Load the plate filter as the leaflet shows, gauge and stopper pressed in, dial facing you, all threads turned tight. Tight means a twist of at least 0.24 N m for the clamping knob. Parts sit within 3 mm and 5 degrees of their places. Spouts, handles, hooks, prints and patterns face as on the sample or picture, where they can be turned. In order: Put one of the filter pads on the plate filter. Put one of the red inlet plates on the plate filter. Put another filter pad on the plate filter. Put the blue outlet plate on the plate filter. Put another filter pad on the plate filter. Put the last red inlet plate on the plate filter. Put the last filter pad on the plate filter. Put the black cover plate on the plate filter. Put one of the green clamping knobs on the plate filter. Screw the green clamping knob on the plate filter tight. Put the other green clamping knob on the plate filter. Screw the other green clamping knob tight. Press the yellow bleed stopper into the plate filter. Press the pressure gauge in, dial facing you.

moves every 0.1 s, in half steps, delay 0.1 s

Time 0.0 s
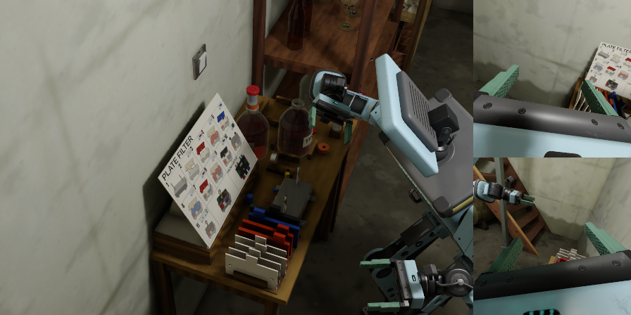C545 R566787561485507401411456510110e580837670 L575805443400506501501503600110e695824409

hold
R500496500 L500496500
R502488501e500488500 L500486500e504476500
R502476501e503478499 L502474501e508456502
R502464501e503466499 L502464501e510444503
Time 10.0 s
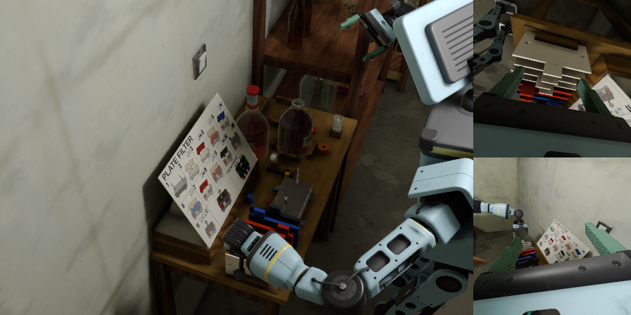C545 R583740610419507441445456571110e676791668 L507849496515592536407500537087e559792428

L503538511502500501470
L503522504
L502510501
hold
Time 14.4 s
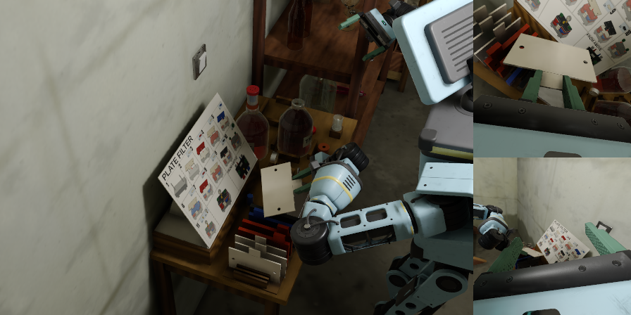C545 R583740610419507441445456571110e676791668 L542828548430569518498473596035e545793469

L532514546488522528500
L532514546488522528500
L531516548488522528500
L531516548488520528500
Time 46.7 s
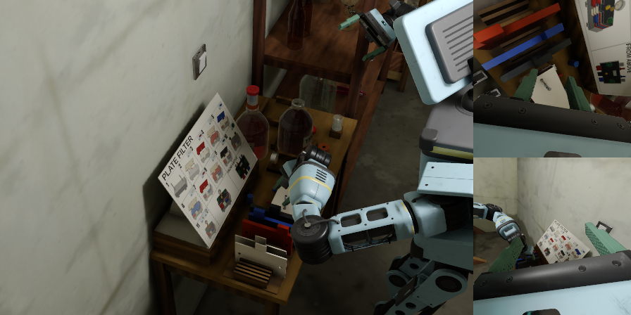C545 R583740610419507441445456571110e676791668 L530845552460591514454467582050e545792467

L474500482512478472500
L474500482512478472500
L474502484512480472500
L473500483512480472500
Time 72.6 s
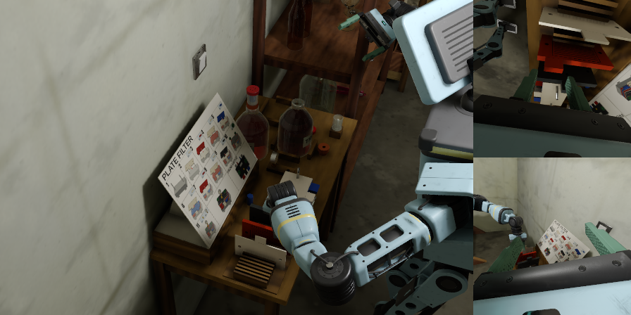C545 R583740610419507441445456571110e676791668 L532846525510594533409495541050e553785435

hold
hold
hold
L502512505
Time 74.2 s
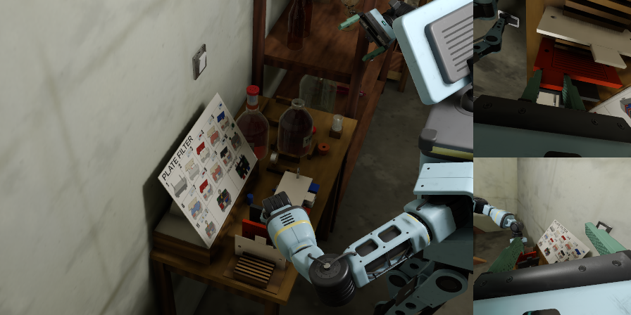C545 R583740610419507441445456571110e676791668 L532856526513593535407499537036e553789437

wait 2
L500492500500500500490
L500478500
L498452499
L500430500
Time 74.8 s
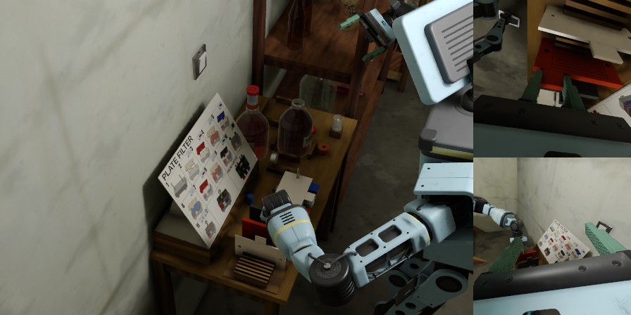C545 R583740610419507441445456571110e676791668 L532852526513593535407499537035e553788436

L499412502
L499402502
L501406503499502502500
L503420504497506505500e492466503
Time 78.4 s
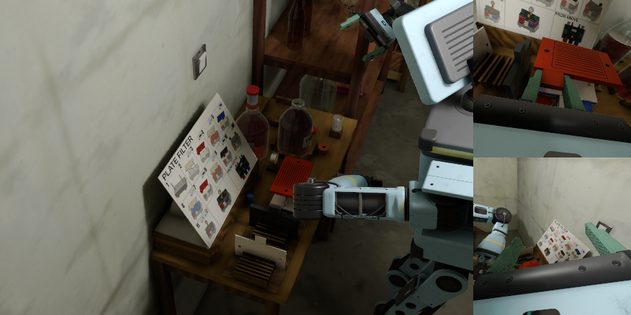C545 R583740610419507441445456571110e676791668 L552848558415539534537499593035e546788497

hold
hold
L500500500
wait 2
L500504500502500501500
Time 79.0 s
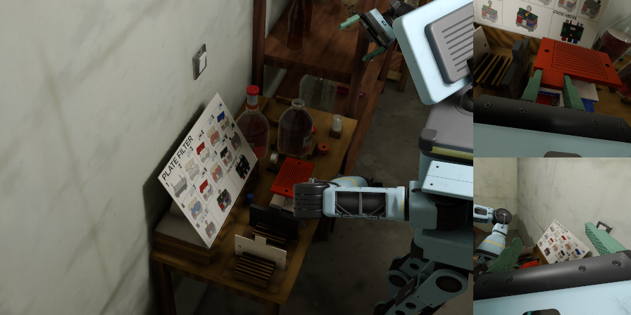C545 R583740610419507441445456571110e676791668 L552849558415539535538500593035e547789498

L500508500
L500514500502500501500
L500516500
L500514500502500501500
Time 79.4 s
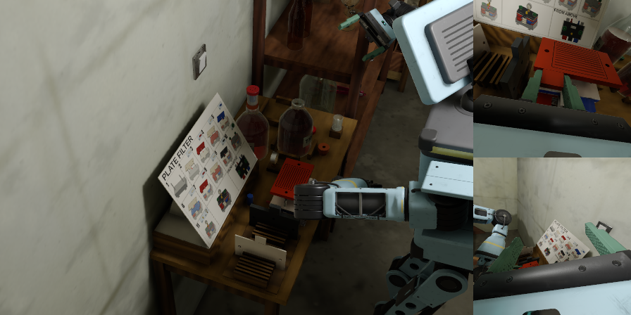C545 R583740610419507441445456571110e676791668 L552851558414538535538499593035e547790498

L499510502e505514496
L500508500e504518488
L500506500e504516488
Le501510494
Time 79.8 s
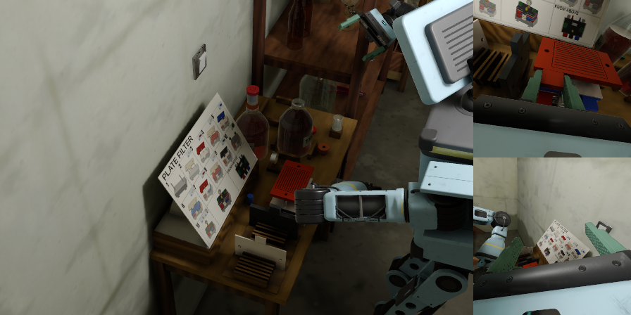C545 R583740610419507441445456571110e676791668 L552854558414538535538499593035e548793497

hold
hold
hold
L502512496504500502500e506520489
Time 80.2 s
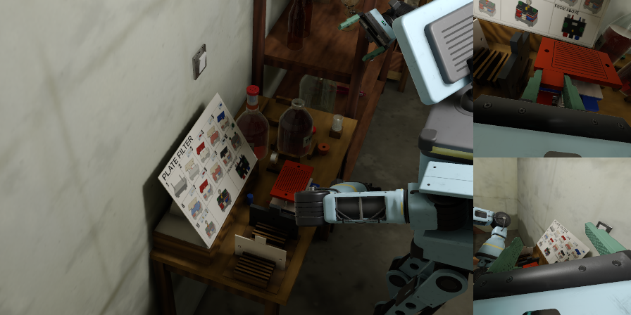C545 R583740610419507441445456571110e676791668 L552854558414538535538499593035e548794496

L502526496507500504500e512542477
L502536496e517550475
L501540498e518548478
L500534500496500498500e513534484
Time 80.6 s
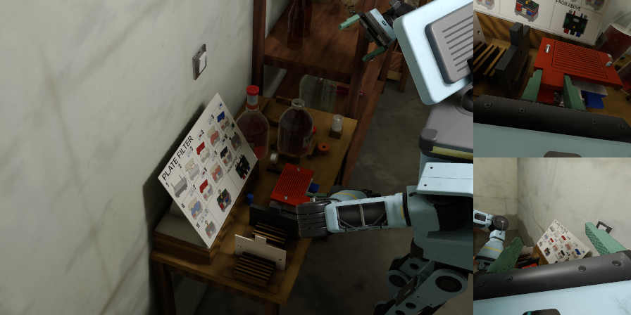C545 R583740610419507441445456571110e676791668 L552860558414535537538496592035e550801493

L500520500493498496500e507520490
L499510502e506514489
L500510500498500499510e507514490
L500506500500500500505e504508493
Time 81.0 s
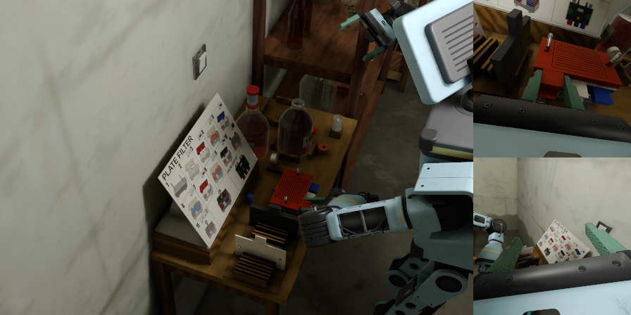C545 R583740610419507441445456571110e676791668 L552864558414538535537499593035e552807490

hold
hold
hold
hold
L500490500
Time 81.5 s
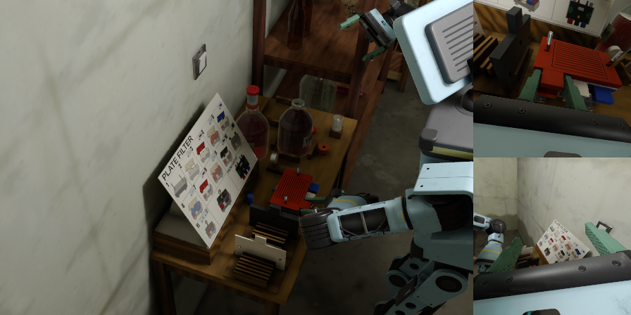C545 R583740610419507441445456571110e676791668 L552865558414538535537499593040e553808489

L498480499
L496466495502498496500
L492456489505494491500
L485458481507486483500
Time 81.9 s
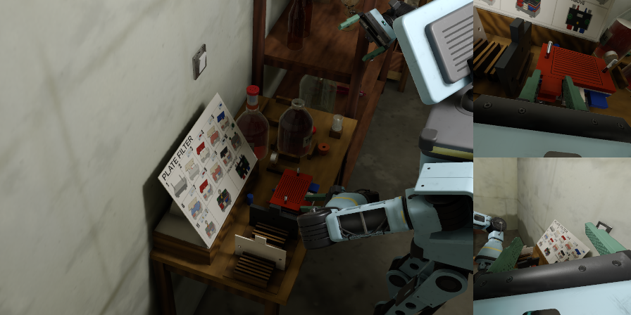C545 R583740610419507441445456571110e676791668 L551859557415539534536497593040e551806488

L479464475510482476510
L475476471512480472500
L474484468512478472500
L474490468512478472500
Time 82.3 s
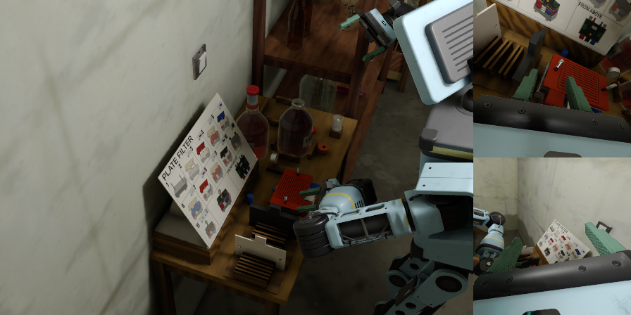C545 R583740610419507441445456571110e676791668 L546852552419552526521485596050e548801479

L476496469512478472500
L476498469512478472500
L476498469512478472500
L476496469513478471500
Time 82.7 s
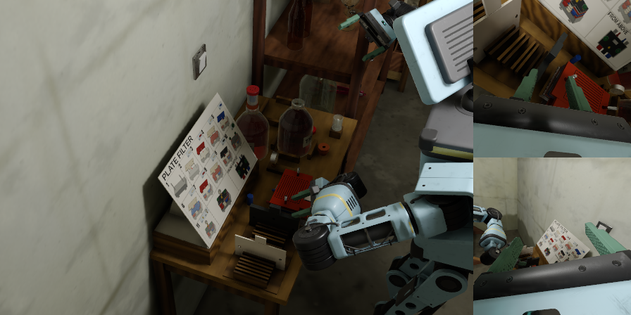C545 R583740610419507441445456571110e676791668 L540851545428567519500473596050e547799468

L477496470513478471500
L476496472512480472500
L476496472512480472500
L477496470512478472500
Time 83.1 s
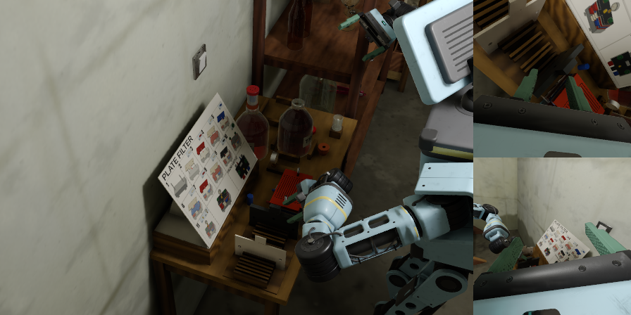C545 R583740610419507441445456571110e676791668 L535850538441580515479467592050e547796458

L477496470510478472500e504478462
L478498473511478470500e505478464
L478496473512478472500e508482463
L478496473512478472500
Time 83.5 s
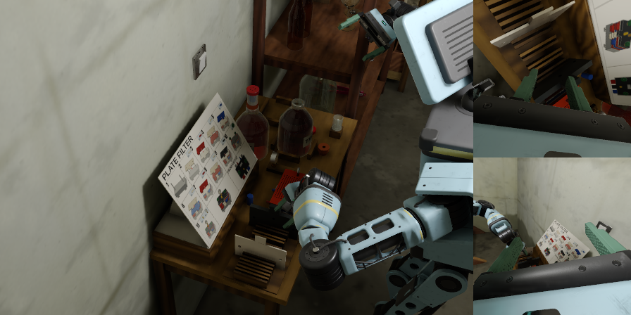C545 R583740610419507441445456571110e676791668 L530849532458590514456466583050e548791449

L476496472513478471500
L476496472513478471500
L478496473512480472500
L478494473512480472500
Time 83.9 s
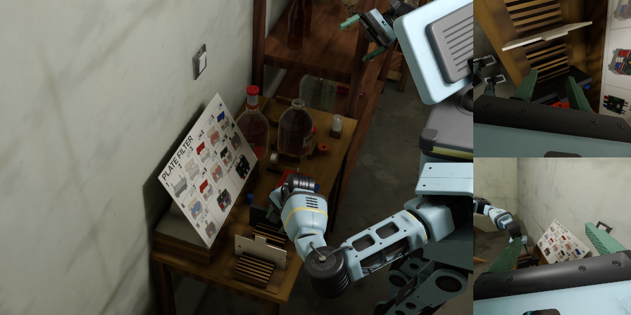C545 R583740610419507441445456571110e676791668 L525849526476595517436471571050e551789442

L478494473512478472500
L477494475512478472500
L479494475512478472500
L477494475512478472500
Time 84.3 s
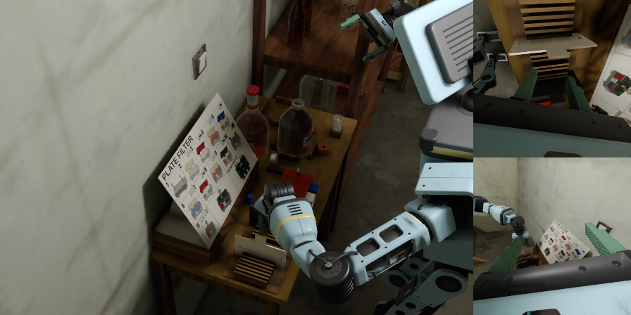C545 R583740610419507441445456571110e676791668 L520847520493597524421480557050e552787437

L477494475512480472500
L479494475512480472500
L481492476511480474500
L486494484508486481500
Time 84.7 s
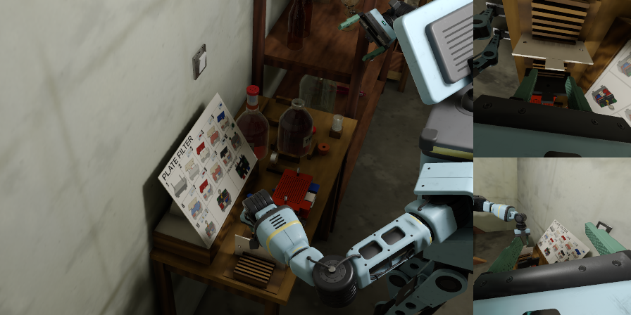C545 R583740610419507441445456571110e676791668 L515846515509594533410494543050e554787434

L489498490504492488500
L496500495503496495500
hold
hold
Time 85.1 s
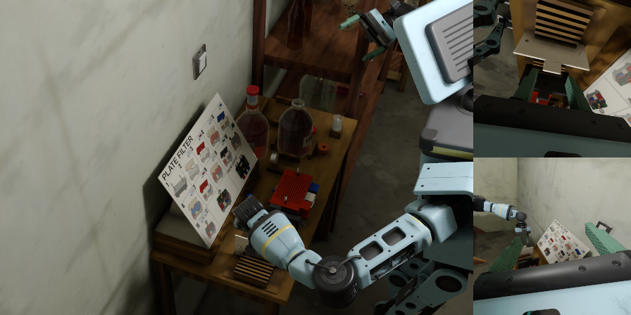C545 R583740610419507441445456571110e676791668 L513845513514592536407500537050e554787434

hold
L502512505
L504526509
L505540512499500502500
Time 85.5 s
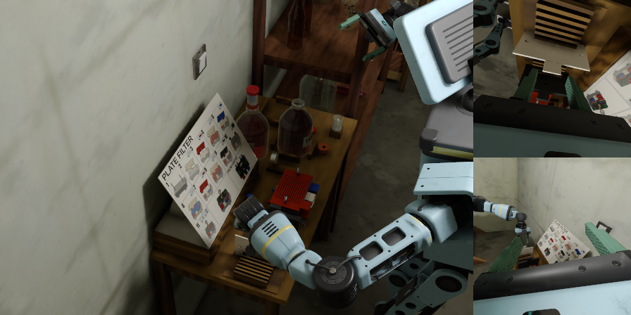C545 R583740610419507441445456571110e676791668 L514847514514592536407500537050e554787434

L503544511
L505536507
L503520504
L499510502
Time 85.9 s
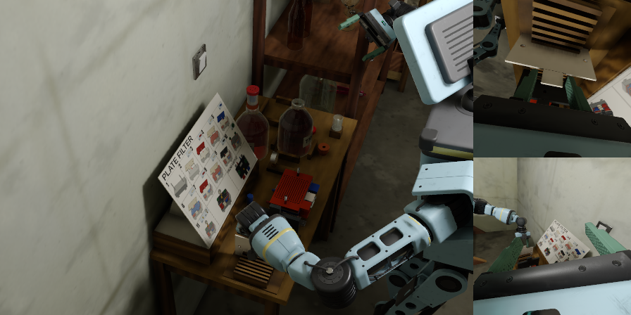C545 R583740610419507441445456571110e676791668 L515855516514592536407499537050e554791436

hold
L500500500
L500498500500500500482
hold
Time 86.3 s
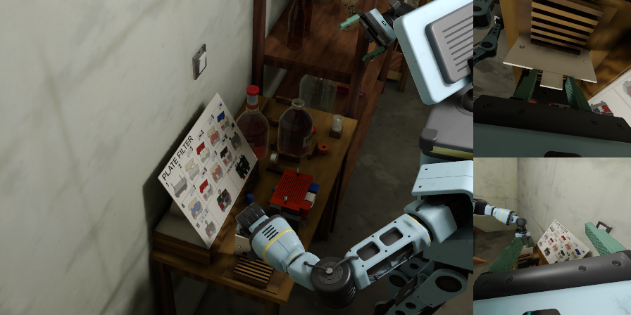C545 R583740610419507441445456571110e676791668 L515856516514592536407499537049e554791436

hold
L500500500
hold
L500500500500500500495
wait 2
L500490500
L500478500e496484495
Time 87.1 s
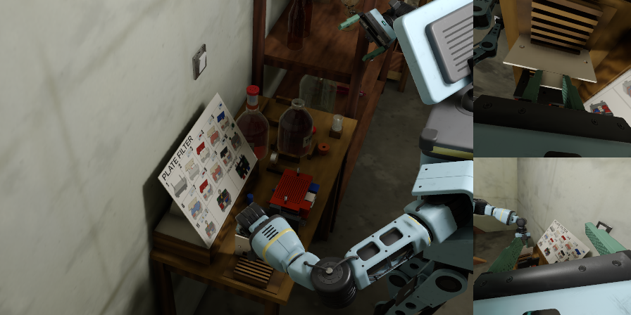C545 R583740610419507441445456571110e676791668 L515856516514592536407499537035e554791436

L500454500
L500432500
L500410500
L500404500500502500500
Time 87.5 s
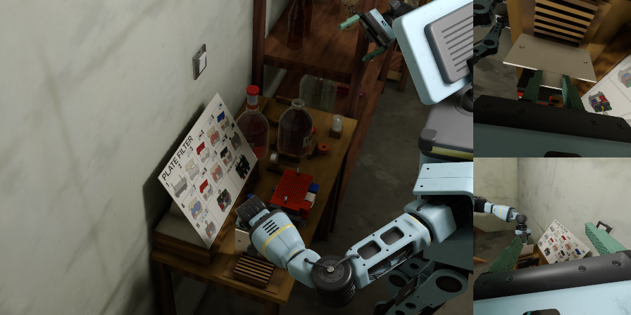C545 R583740610419507441445456571110e676791668 L515846516513592536407499537035e553787435

L501408503499502502500
L505422507497506505500
L512448515494510512500
L517478523491514518500
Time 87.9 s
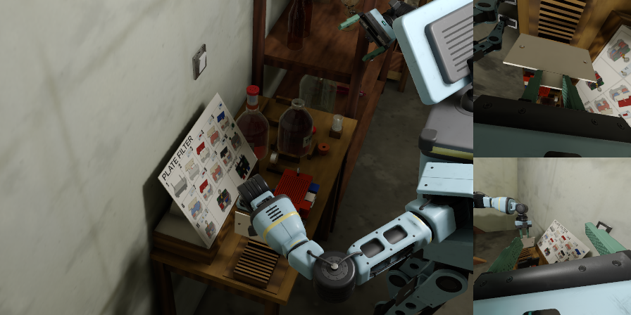C545 R583740610419507441445456571110e676791668 L515826516512593535408497539035e552781434

L522500527490518524500
L523510530489522526500e492494516
L524514531488522528500
L524514533488522528500
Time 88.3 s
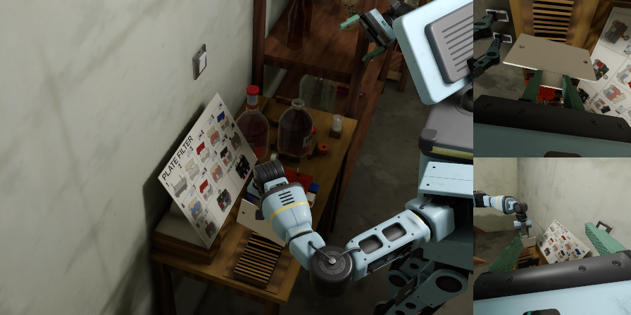C545 R583740610419507441445456571110e676791668 L520825522500596527415486552035e551779437

L526516532488522528500
L524512531488522528500
L524512531488522528500
L524514533488520528500
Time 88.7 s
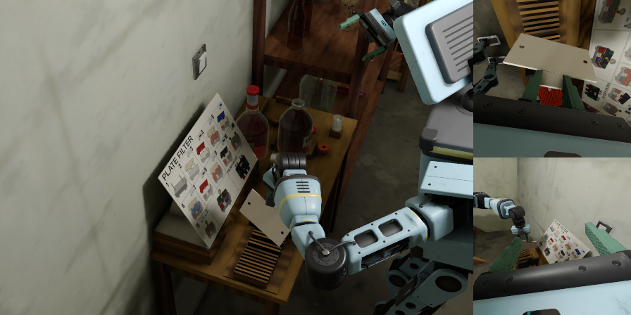C545 R583740610419507441445456571110e676791668 L525828529483597519430474566035e548780442

L524512533488520528500
L524510533488522528500
L525510534488522528500
L524510533488520528500
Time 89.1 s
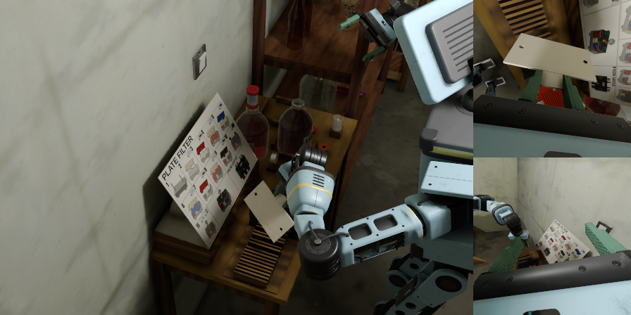C545 R583740610419507441445456571110e676791668 L531830536465593515448468579035e546782451

L524510533488522528500
L524510533488522528500
L525510534488520528500e490504553
L525510534488520528500
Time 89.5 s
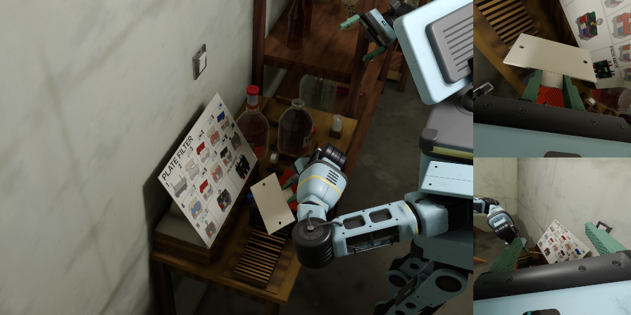C545 R583740610419507441445456571110e676790668 L536833543449585514469466589035e543784461

L525510534488522528500
L525510534488522528500
L524510535488522528500
L524510535488522528500
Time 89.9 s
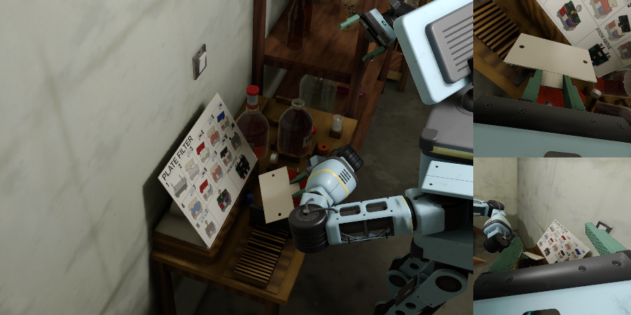C545 R583740610419507441445456571110e676791668 L542835550434573516490470595035e543786474

L526512536488520528500
L526516536488520528500
L526524536488522528500
L527528535488522528500
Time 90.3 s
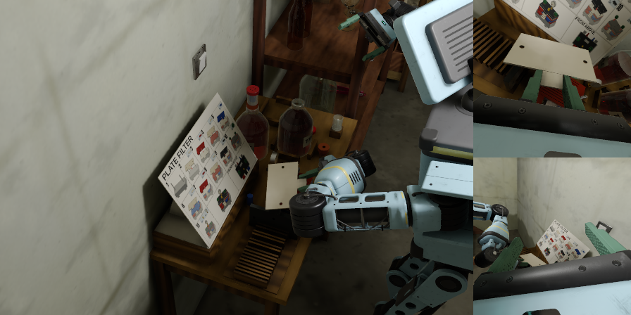C545 R583740610419507441445456571110e676790668 L547838558423560522511479597035e544788487

L529532535486522527500
L529536535487520525500
L524536531491518522500
L518532525492514519500e518512543
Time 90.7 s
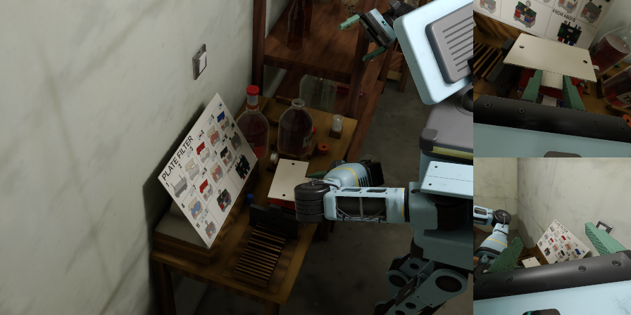C545 R583740610419507441445456571110e676790668 L554845566416545530530493595035e548792500

L510522515494510511500
L504512505498504504500
L502506501
L502504501500500500500
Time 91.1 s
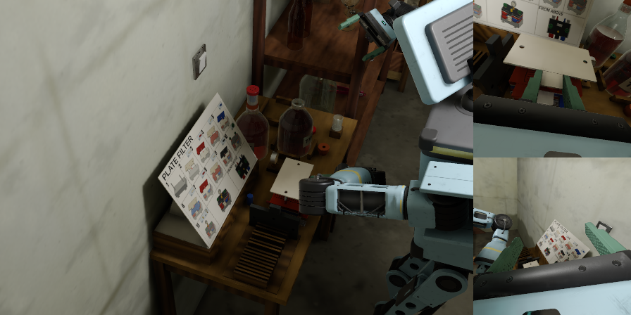C545 R583740610419507441445456571110e676791668 L556850570414538535537499593035e551794506

hold
hold
L498504499
L498508499
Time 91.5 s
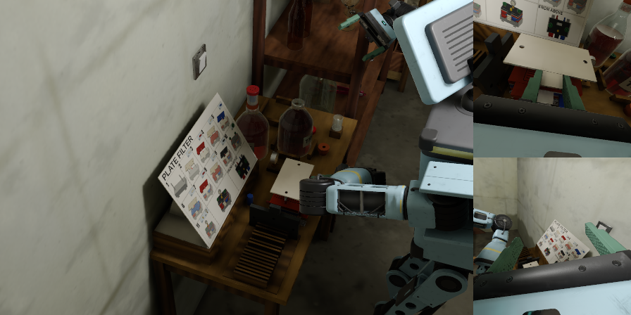C545 R583740610419507441445456571110e676791668 L556850570414538535537500593035e551794506

L501512498
L500514500502500501500
L500514500
L500512500
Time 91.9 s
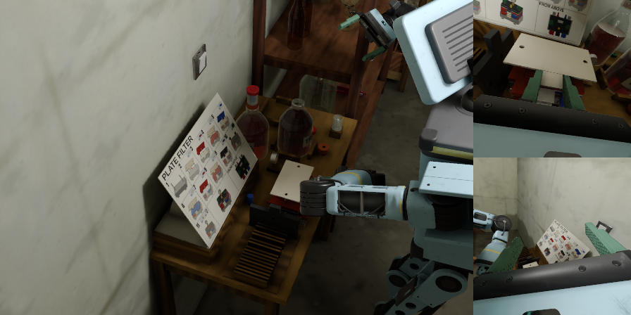C545 R583740610419507441445456571110e676791668 L556853570414538535537499593035e552796506

L500510500
hold
L500502500
hold
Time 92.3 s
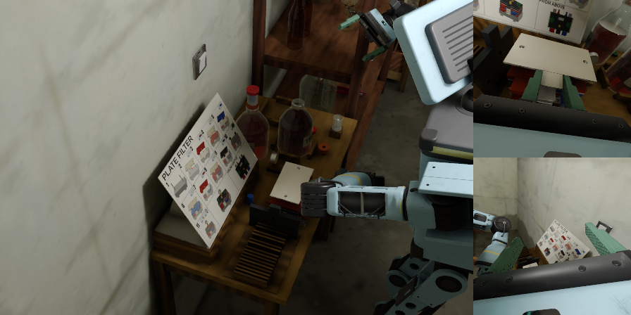C545 R583740610419507441445456571110e676791668 L556855570414538535537499593035e553797506

hold
L502512501496500507500
L502524501493500514500
L502532501494500511500
L502530501
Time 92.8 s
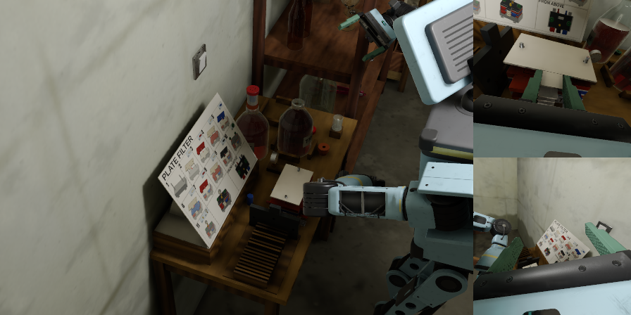C545 R583740610419507441445456571110e676791668 L556858570412534534537504593035e555799508

L501520498502500496500
L499510497504500493500
L498506499505500491500
L498506499503500490510
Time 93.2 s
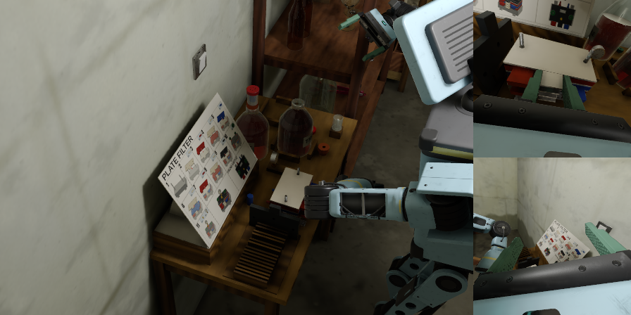C545 R583740610419507441445456571110e676791668 L556862570413535534537502593035e556802508

L498504499501500494505
hold
hold
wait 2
L500490500
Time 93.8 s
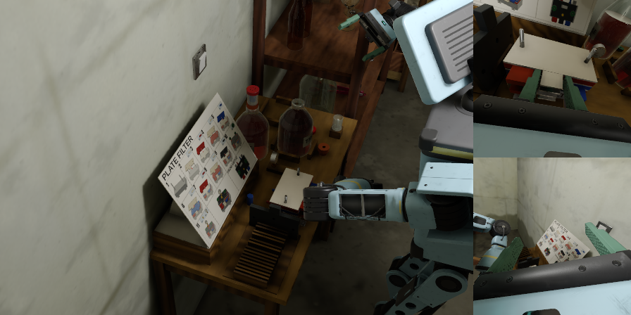C545 R583740610419507441445456571110e676791668 L556863570414538535537499593040e555802506

L500480500
L496470498502496496500
L492466494505492491500
L486472488508488484500
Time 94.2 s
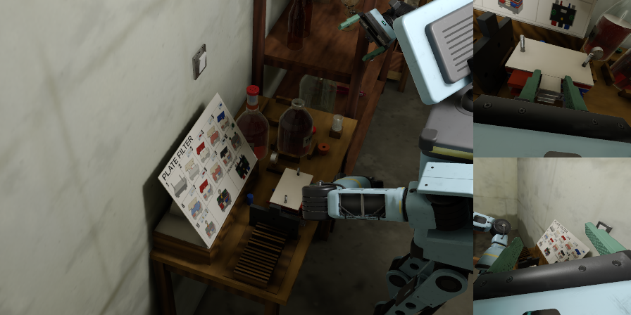C545 R583740610419507441445456571110e676791668 L556859569414539534536498593040e554800506

L482482484510482476510
L479490480512478472500
L479494480512478472500e484492462
L479496480512478472500e486492461
